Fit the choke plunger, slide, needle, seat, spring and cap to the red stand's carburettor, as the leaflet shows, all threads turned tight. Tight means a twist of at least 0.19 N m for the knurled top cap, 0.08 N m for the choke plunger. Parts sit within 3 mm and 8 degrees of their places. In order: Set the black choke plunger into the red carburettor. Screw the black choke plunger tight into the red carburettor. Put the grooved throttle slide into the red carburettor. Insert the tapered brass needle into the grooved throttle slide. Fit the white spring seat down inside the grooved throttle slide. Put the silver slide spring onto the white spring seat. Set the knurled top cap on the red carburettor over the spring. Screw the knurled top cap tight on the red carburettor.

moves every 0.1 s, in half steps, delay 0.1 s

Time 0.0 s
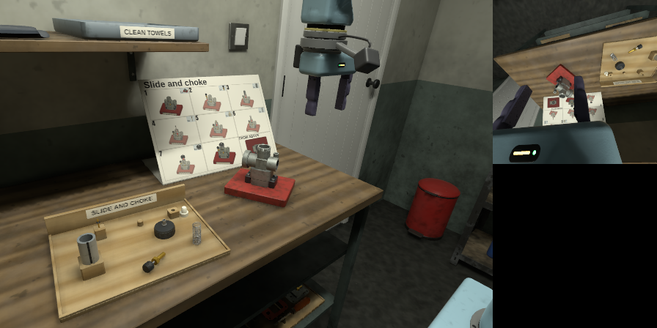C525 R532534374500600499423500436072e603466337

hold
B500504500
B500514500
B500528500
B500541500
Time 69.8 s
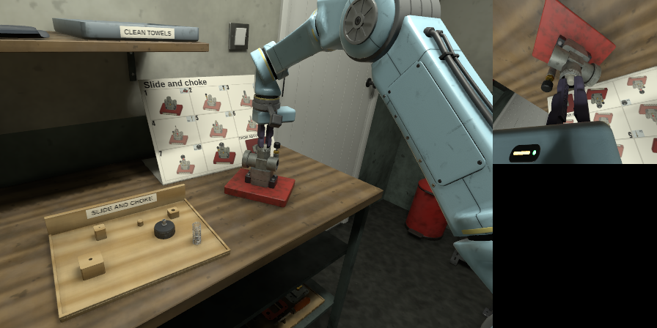C525 R516573434500600500409500459011e550498363

hold
hold
R500498500
R499496499
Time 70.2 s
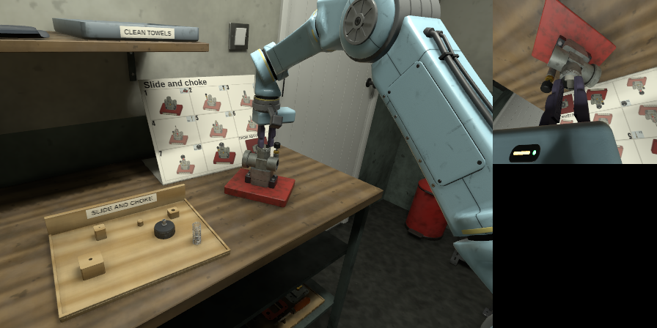C525 R516573434500600500409500459018e550499363

R497496497
hold
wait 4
R497500500
hold
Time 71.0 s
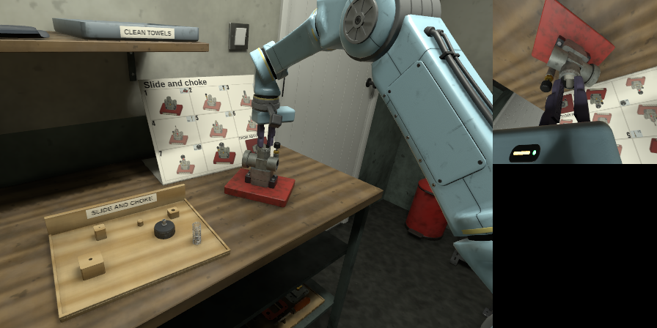C525 R516573434500600500409500459018e550498363

hold
hold
R500496500500508500500
R500490500500520500503
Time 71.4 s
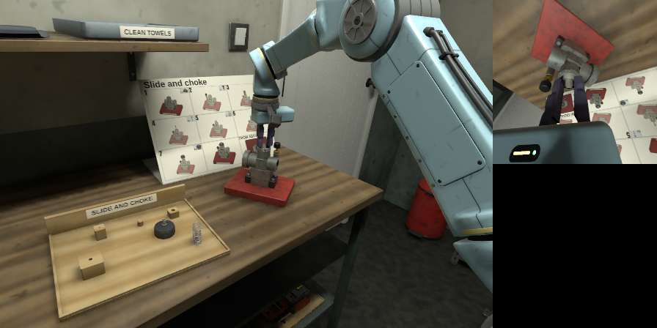C525 R515572434500600500408500461018e549498363

R501490501500542500500
R504494504500564500500
R503498505500582500500
R503498505500594500500
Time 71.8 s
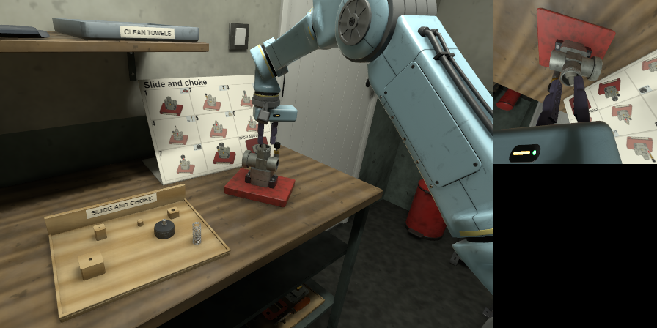C525 R516571434500600500400500504021e547498362

R503500505500598500500
R503502505501598501500
R503502505501598501500
R504500504500600500500
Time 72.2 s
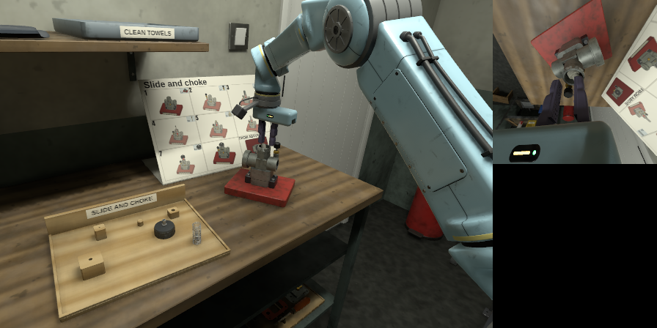C525 R517571435500600500429500570021e542500360

R505500507500598500500
R503502505500598500500
R503500505501598501500
R503500505501598501500
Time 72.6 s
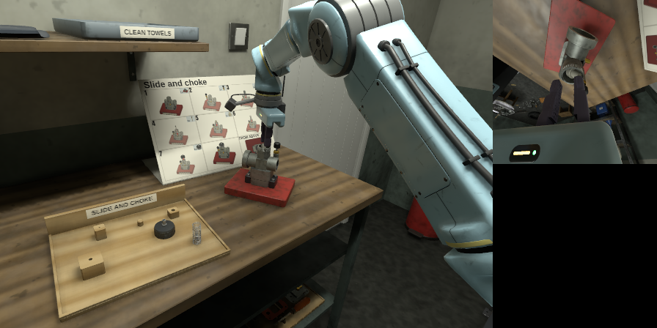C525 R517571437500600500495500600021e536502359

R504502504500598500500
R506502505500598500500
R503500505501598501500
R503500505501598501500
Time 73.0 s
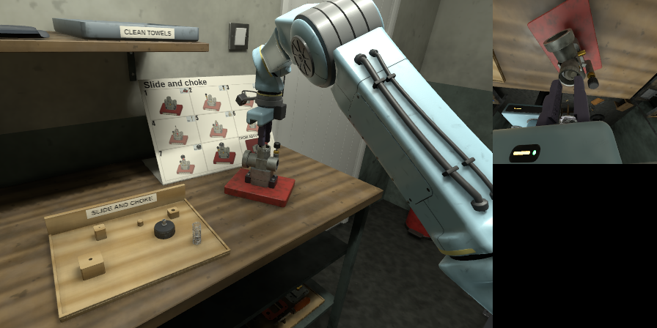C525 R518571438500600500563500578021e531506359

R503500505501596501500
R503502505500586500500
R503500503500564500500
R501502501500540500500
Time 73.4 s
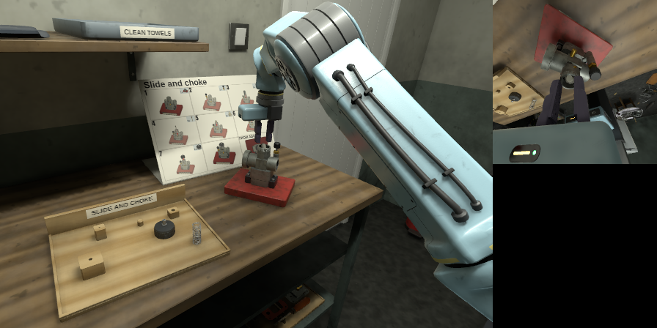C525 R519571439500600500597500525021e526510359

R500500500501520501500
R501500501
hold
hold
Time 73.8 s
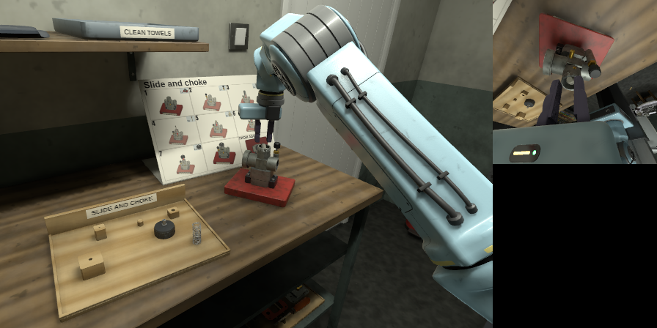C525 R519571439500600500599500517021e526510358

R500502500499500499496
R499504499499496499500
R497506500500492500500
R497506500500490500500
R497506500501492499500
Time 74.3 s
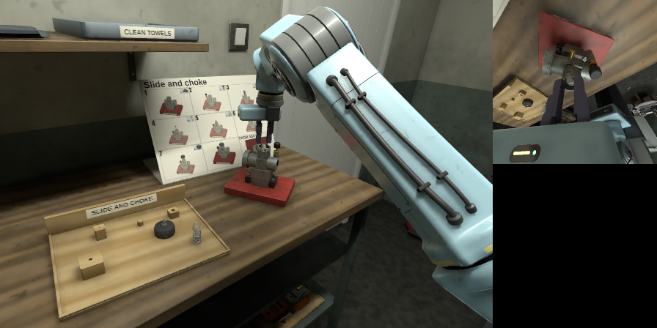C525 R519572439500600500598500520017e526510359

hold
R499502499500498500500
R500502500
R499504499
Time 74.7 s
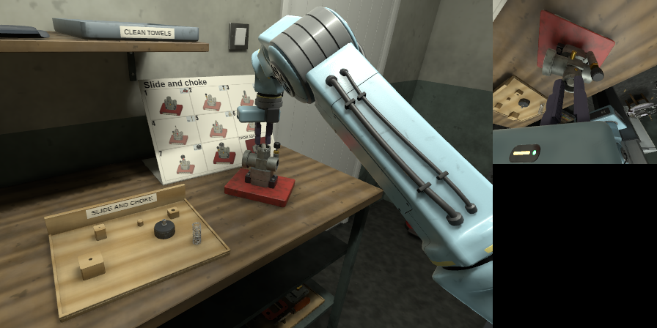C525 R518573439501600500597499523017e525510359

hold
R499502501
R500500500
R500500500
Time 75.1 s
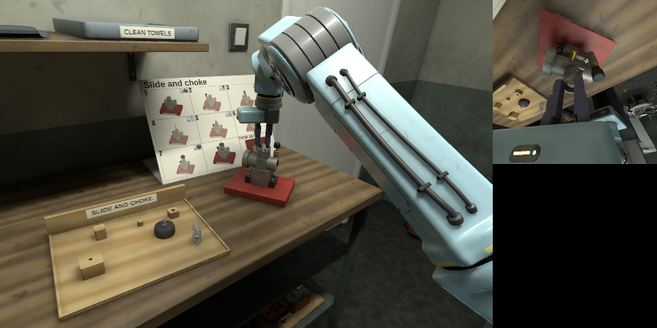C525 R518573439501600500597499523017e525510358

hold
hold
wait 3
R500500500500500500494
hold
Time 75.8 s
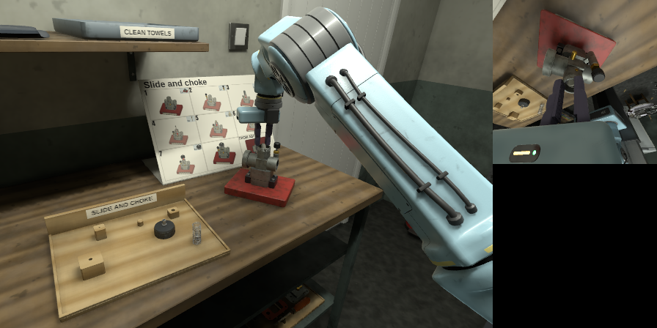C525 R518573439501600500597499523016e525510358

hold
hold
R500502500500500500497
hold
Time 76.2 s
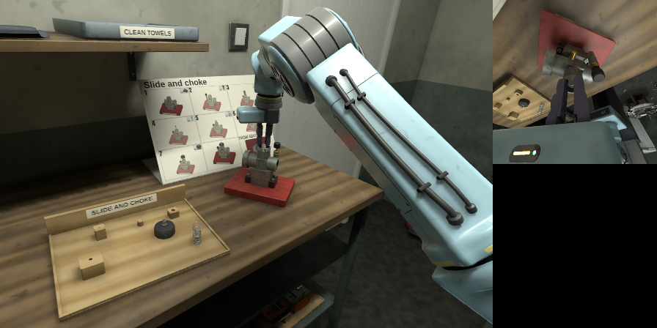C525 R518573439501600500597499523011e525510358

hold
R500500500500500500495
hold
R500498500
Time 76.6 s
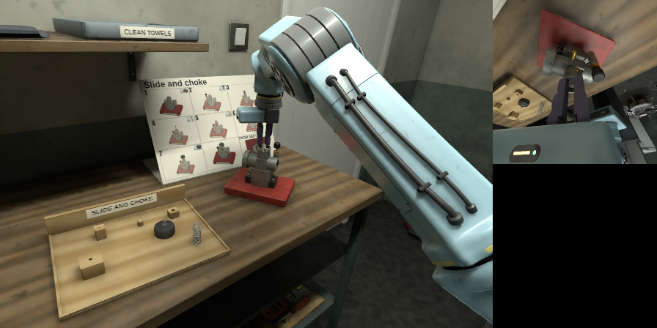C525 R518573439501600500597499523009e525510358

R500496500500500500510
hold
R500500500500500500495
R500502500500500500491
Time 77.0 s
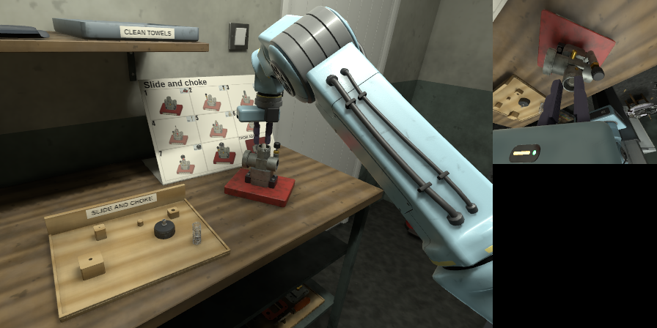C525 R518573439501600500597499523018e525510358

hold
hold
hold
hold
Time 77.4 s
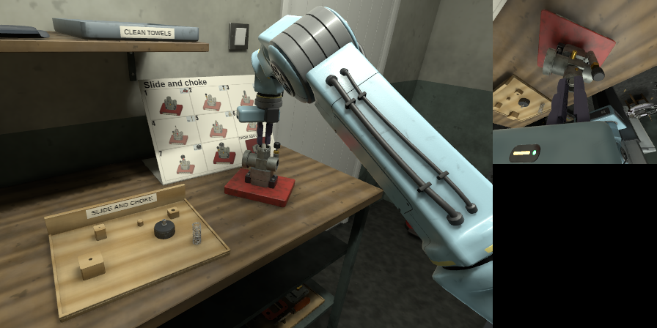C525 R518573439501600500597499523010e525510358

R500500500500500500505
R501500501
R501502501499500501500
hold
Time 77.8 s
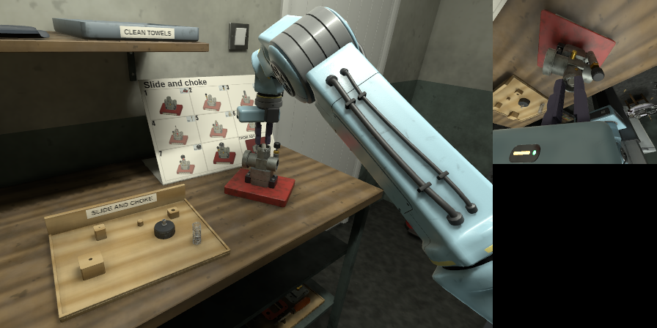C525 R518573439500600500597500524015e526510359

R500502500
R499502499
R500504500
hold
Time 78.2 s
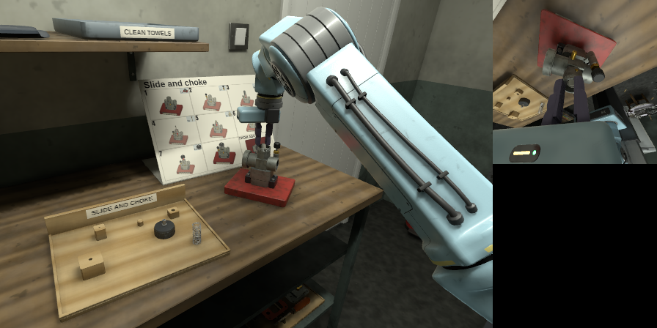C525 R518573439500600500597500523015e526510359

R500502500
R500502500500500500494
hold
hold
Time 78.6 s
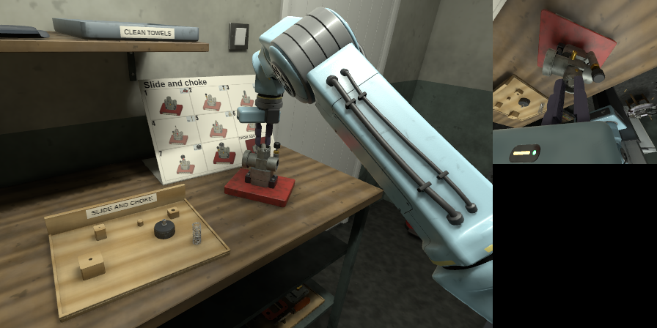C525 R518573439500600500597500523011e526510359

R500502500501500499497
hold
hold
R501502501500500500500
hold
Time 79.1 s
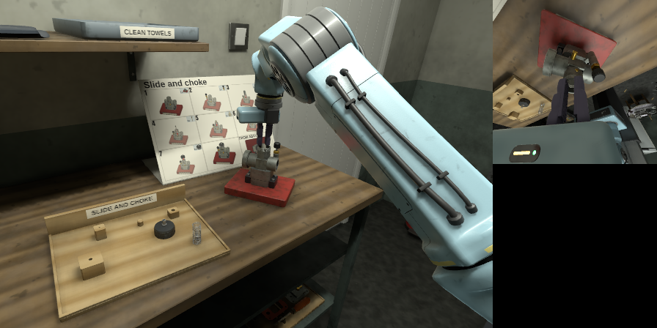C525 R518573439500600500597500523010e525510359

hold
R500502500
R501502499503500500500
R501502499509500502500
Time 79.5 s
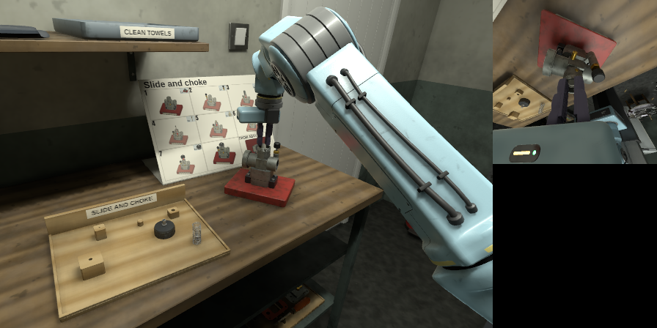C525 R518573439500600500597500523010e525510358

R501500499513500504500
R501500496514500502500
R501500496514500502500
R501500496513500504500
